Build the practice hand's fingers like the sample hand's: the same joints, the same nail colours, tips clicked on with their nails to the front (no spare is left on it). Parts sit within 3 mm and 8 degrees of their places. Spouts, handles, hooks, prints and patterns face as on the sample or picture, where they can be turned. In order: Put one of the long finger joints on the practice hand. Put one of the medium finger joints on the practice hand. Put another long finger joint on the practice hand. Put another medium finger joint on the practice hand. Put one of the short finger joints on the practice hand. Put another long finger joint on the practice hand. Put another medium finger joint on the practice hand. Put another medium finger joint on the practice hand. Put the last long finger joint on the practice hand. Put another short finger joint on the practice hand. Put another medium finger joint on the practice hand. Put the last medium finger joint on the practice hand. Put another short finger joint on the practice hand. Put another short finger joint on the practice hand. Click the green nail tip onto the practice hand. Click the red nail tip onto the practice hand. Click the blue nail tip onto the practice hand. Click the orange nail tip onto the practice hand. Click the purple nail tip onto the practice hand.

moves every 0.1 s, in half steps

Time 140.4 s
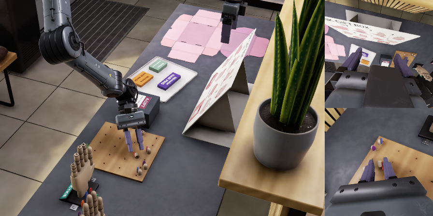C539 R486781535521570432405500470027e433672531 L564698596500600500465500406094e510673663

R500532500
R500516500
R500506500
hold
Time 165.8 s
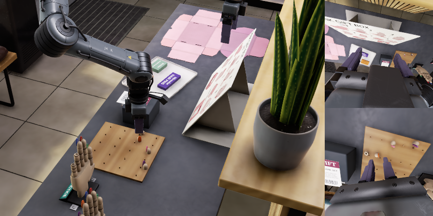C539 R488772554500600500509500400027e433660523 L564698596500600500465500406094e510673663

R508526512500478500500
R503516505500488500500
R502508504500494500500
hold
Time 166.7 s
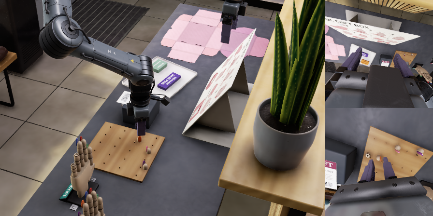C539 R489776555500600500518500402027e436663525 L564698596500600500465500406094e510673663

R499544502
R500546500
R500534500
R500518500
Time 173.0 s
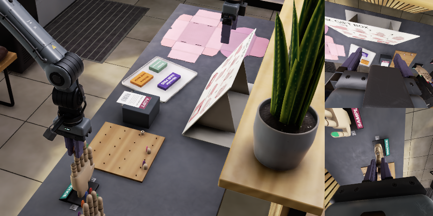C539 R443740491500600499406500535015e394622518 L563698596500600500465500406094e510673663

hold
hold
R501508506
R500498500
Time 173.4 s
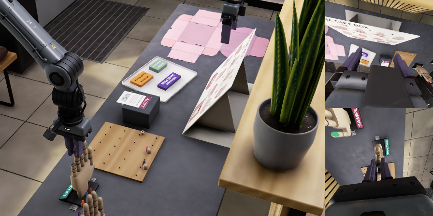C539 R443740491500600500406500535015e394622518 L564698596500600500465500406094e510673663

R500496500
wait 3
R500496500500500500512
hold
hold
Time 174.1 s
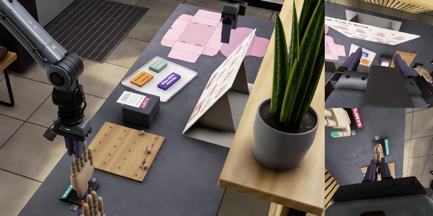C539 R443740491500600500406500535015e394622518 L564698596500600500465500406094e510673663

hold
hold
hold
R500498500
R500484500
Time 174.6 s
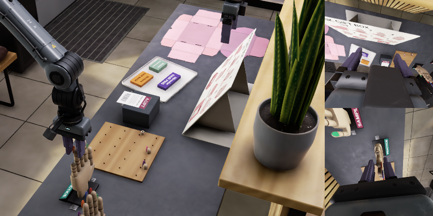C539 R443740491500600500406500535027e394622518 L564698596500600500465500406094e510673663

R502468501
R506454502500502500500
R515450507500506500500
R533468520500510500500
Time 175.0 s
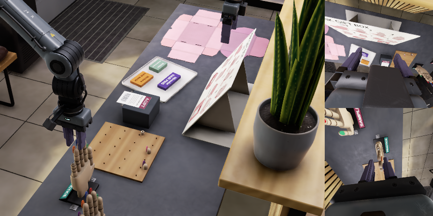C539 R445731491500600500407500537027e391618519 L564698596500600500465500406094e510673663

R551496532502514501500
R569526542502516501500
R578546547500518500500
R580558548500520500500
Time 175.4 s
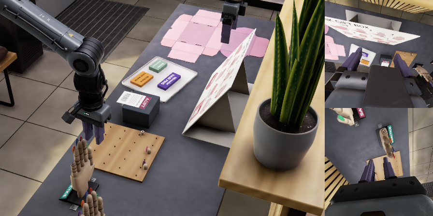C539 R456733499500600500411500546027e399626517 L564698596500600500465500406094e510673663

R575562547500520500500e565558491
R572566544500520500500
R572568539498520499500
R566574542500520500500
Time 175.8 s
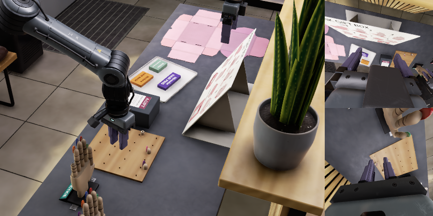C539 R473747509500600500420500560027e414640516 L564698596500600500465500406094e510673663

R565574541500520500500
R562576538500520500500
R557576534498518499500
R542568524498516499500
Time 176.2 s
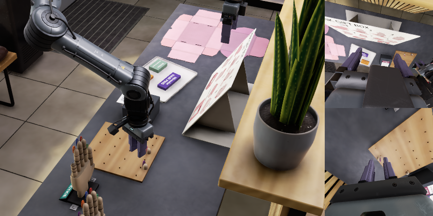C539 R488764517500600500430499571027e429654520 L564698596500600500465500406094e510673663

R526554516500512500500
R515532507500506500500
R505516504
R502506501
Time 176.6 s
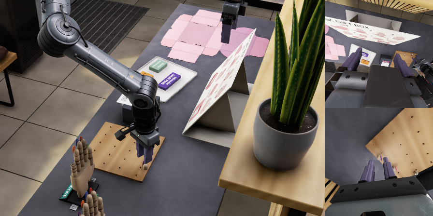C539 R493775521500600500435500576027e435660524 L564698596500600500465500406094e510673663

R500502500
R500500500500502500500
hold
hold
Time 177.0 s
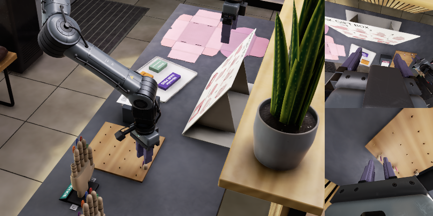C539 R493775521500600500436500577027e435660524 L564698596500600500465500406094e510673663

R500514500500496500500
R501530498500494500500
R500540500
R502540501
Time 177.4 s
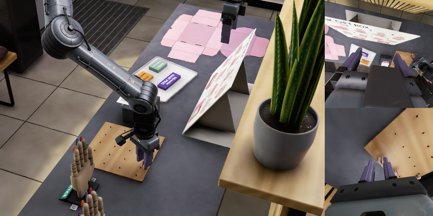C539 R493781521499600500434499575027e437663526 L564698596500600500465500406094e510673663

R500530500
R500516500
hold
R500502500
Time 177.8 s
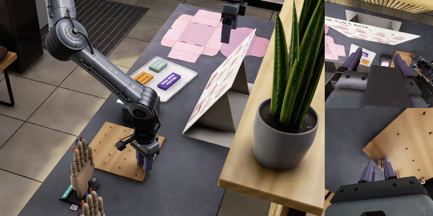C539 R493785520500600500434500575027e439666528 L564698596500600500465500406094e510673663

R500500500500500500473
hold
hold
hold
hold
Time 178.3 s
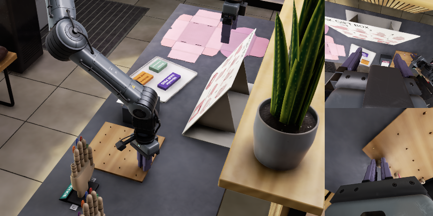C539 R493785521500600500434499575016e439666528 L564698596500600500465500406094e510673663

hold
R500498500
R498486499
R495468496500498500500
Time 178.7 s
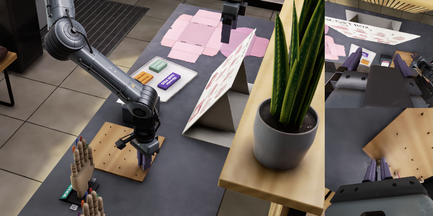C539 R493783521500600500434500575015e438665527 L564698596500600500465500406094e510673663

R479444485500492500500
R464426475500488500500
R453418466500486500500
R448414465500484500500
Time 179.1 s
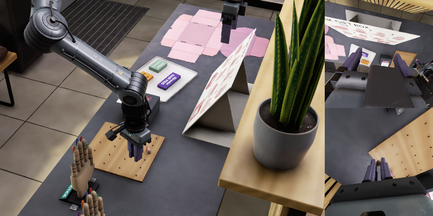C539 R484766515500600499427500568015e427655520 L564698596500600500465500406094e510673663

R445414462500484500500
R442418460502486501500
R439420460502484501500
R441420459500484500500
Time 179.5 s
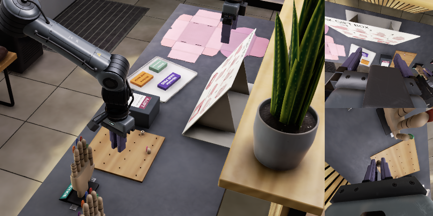C539 R471747506500600500419500559015e412640516 L564698596500600500465500406094e510673663

R438422456500484500500
R435428456502484501500
R432432454502486501500
R429440451500486500500
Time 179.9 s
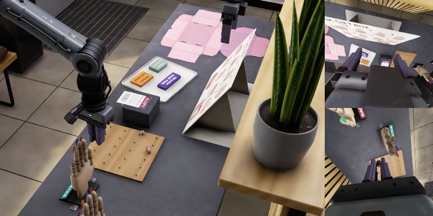C539 R457731496500600500413500549015e399626517 L564698596500600500465500406094e510673663

R429460451500486500500
R433484455500486500500
R447518464500488500500
R462546474500490500500
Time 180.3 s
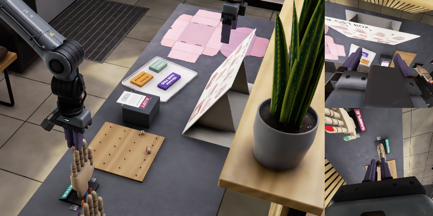C539 R443731487500600500408500540015e392619519 L563698596500600500465500406094e510673663

R479558485500490500500
R491552492500492500500
R497536497500496500500
R498518499498498499500
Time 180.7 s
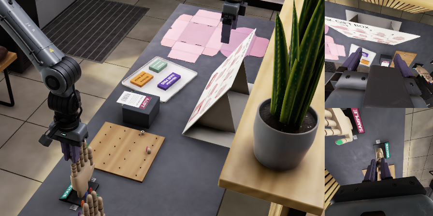C539 R441741485500600500406500535015e395623518 L564698596500600500465500406094e510673663

hold
R500500500
hold
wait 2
R500506500
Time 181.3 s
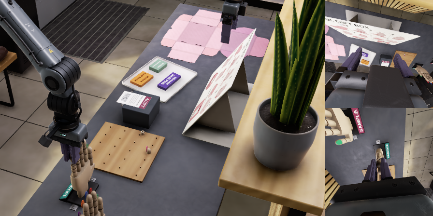C539 R441741485500600500406500535015e395623518 L564698596500600500465500406094e510673663

R500512500
R500514503
R500512503
R500512503
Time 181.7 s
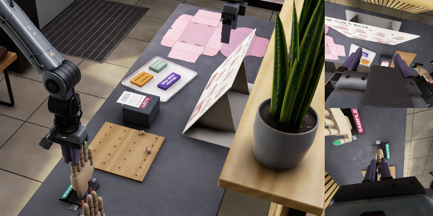C539 R441743485500600500406500535015e395624518 L564698596500600500465500406094e510673663

R502516507
R502524510
R503528513
R504530514
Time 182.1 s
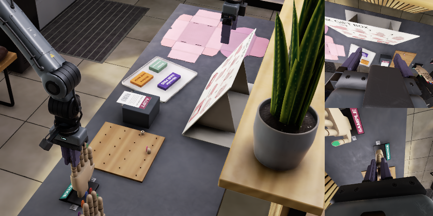C539 R441745485500600499406500535015e396625517 L563698596500600500465500406094e510673663

hold
hold
hold
R502508507
R502500501
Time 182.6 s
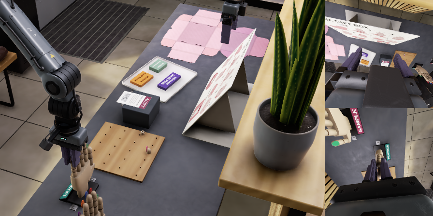C539 R441745485500600499406500535015e396625517 L563698596500600500465500406094e510673663

R502498501
R502498501
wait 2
R502498501500500500512
hold
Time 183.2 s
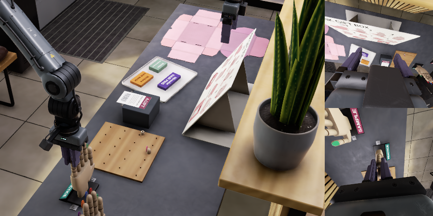C539 R441745485500600499406500535015e396625517 L564698596500600500465500406094e510673663

hold
R500498500
hold
hold
R500492500
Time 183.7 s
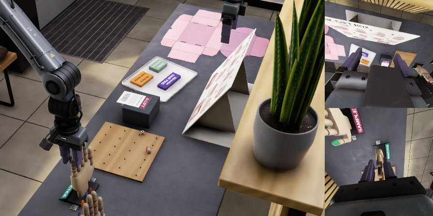C539 R441744485500600499406500535027e396625517 L564698596500600500465500406094e510673663

R500480500
R497460500
R492436506
R481424513e458456517
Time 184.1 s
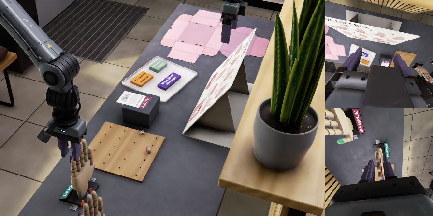C539 R440735486500600499406500535027e392619519 L564698596500600500465500406094e510673663

R469426521
R465438526
R469456521
R480472515
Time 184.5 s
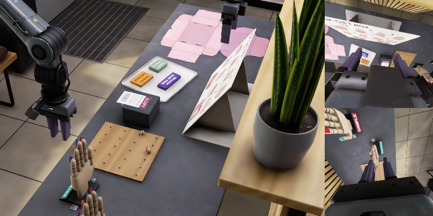C539 R433722491500600499406500535027e382609524 L563698596500600500465500406094e510673663

R488484508
R495494503
hold
hold
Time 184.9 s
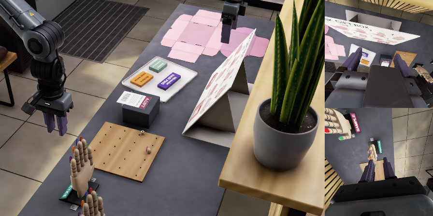C539 R432719492500600499406500535027e381608525 L564698596500600500465500406094e510673663

hold
hold
hold
hold
